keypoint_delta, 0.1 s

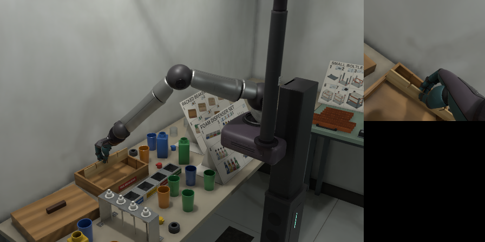R -364 922 1516, -6 99 9, -78 -10 61, 0, tips 16 40 124, 24 54 125, 6 53 125, -10 43 56, -21 40 53. Base. Camera 1026, 0 43 90, 100 0 0

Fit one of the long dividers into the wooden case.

R500500500t502516494i498491496m499492496r500499500l501500500 B500500500
